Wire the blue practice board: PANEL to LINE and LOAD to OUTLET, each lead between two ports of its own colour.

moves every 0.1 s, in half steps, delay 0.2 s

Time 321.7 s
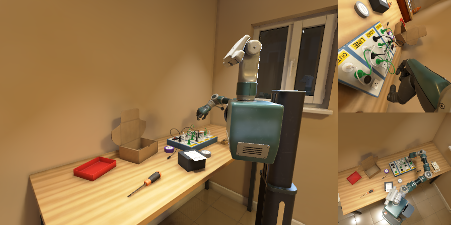C509 R571567597473589536420500440020t517523606i517572608m507544574r490540566l479539560e639527526

R455452444482536491500
R448462436477534490500e502466494
R441472425476532492500e497466498
R434480415475532494500
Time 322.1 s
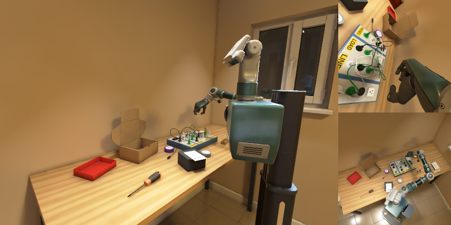C509 R563554585489594531407500464020t517522606i517572608m507544574r490540566l479539560e644519521

R430488407476530495500
R428494406477530498500
R428502406477528498500
R430508407476528499500
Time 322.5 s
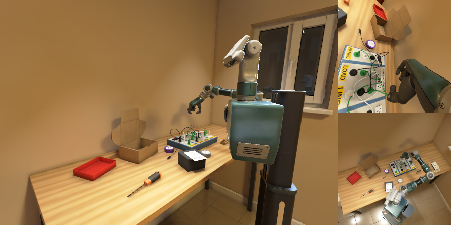C509 R552552569497598518402501482020t517522606i517572608m507544574r490540566l479539560e643514521

R430512407477526500500
R431516408479528502500
R433520407478528503500
R433526407476528505500
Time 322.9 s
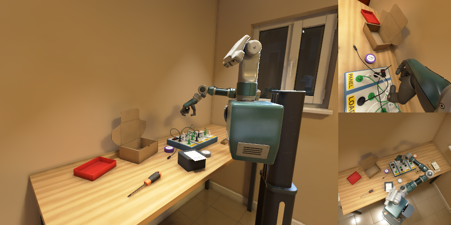C509 R538554550501600503400501501020t517522606i517572608m507544574r490540566l479539560e640511523

R436532409476528505500
R437540410475530506500
R444546415474530508500
R450554420474530508500
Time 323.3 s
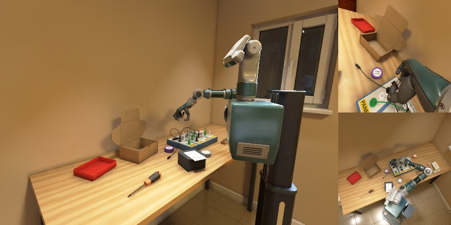C509 R525559532498599487402501520020t517522606i517572608m507544574r490540566l479539560e633510528

R460566427472528511500
R466578432469522514500
R475592441468512513500
R483602452470504513500
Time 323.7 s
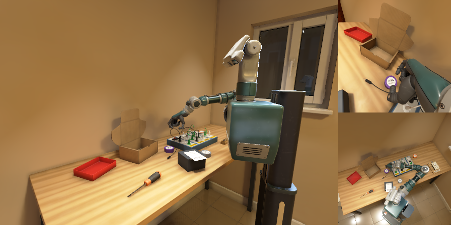C509 R515571516488595470408501539020t517522606i517572608m507544574r490540566l479539560e626513533

R494602468480502510500
R502594477488502506500
R504578485
R503560492
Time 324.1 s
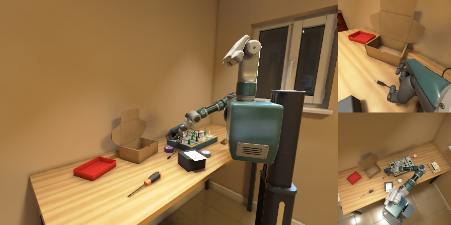C509 R512591507480587454409501542020t517522606i517572608m507544574r490540566l479539560e620518536

R504534495
R504512498
hold
hold
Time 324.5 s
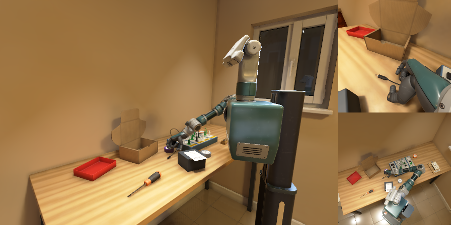C509 R512602505479586453410502543020t517522606i517572608m507544574r490540566l479539560e616523538

hold
hold
R492508481e487506508
R483516462499504502500
R477526450
